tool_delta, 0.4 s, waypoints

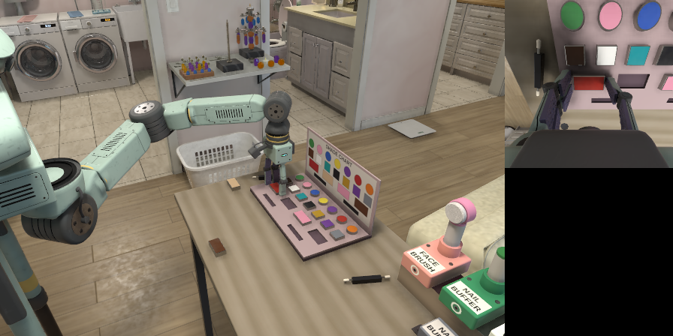R 55 616 917, 0 100 -1, 39 0 -92, 58. Base. Camera 1492, -2 52 85, 100 3 0

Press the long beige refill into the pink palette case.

R500499482500501500500 B500500500
